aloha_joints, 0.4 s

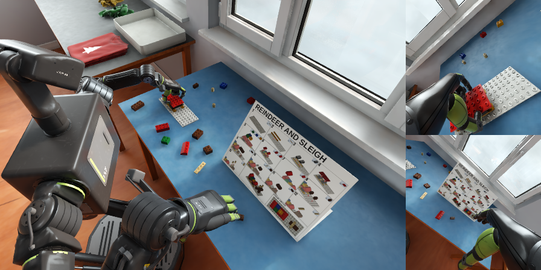R joints 107 72 -69 121 103 -84 19, 380 -243 337, 0 -1 -100, 83 56 0, 96, tips 15 -12 123, 21 106 124, 4 106 125, -13 107 122, -28 104 102. L joints -48 45 51 128 47 -69 30, 282 505 53, 2 -2 -100, -88 -47 -1, 36, tips 15 -12 112, 15 -81 113, 6 -45 63, -11 -43 56, -22 -42 51. Torso joints 327. Base. Camera 373 -456 875, 3 66 -75, 100 -7 -2
[-0.829, 0.792, 0.884, 2.230, 0.812, -1.204, 0.532, 0.37, 0.015, -0.012, 0.112, 0.015, -0.081, 0.113, 0.006, -0.045, 0.063, -0.011, -0.043, 0.056, -0.022, -0.042, 0.051, 1.870, 1.258, -1.202, 2.110, 1.796, -1.464, 0.340, 1.00, 0.015, -0.012, 0.123, 0.021, 0.106, 0.124, 0.004, 0.106, 0.125, -0.013, 0.107, 0.122, -0.028, 0.104, 0.102, 0.327, 0.000, 0.000, 0.000]

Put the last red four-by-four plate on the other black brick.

[-0.828, 0.788, 0.874, 2.223, 0.803, -1.193, 0.528, 0.21, 0.016, -0.027, 0.109, 0.017, -0.066, 0.109, 0.006, -0.045, 0.063, -0.011, -0.043, 0.056, -0.022, -0.041, 0.051, 1.870, 1.257, -1.202, 2.109, 1.796, -1.464, 0.340, 1.00, 0.015, -0.012, 0.123, 0.021, 0.106, 0.124, 0.004, 0.106, 0.125, -0.013, 0.107, 0.122, -0.028, 0.104, 0.102, 0.327, 0.000, 0.000, -0.001]
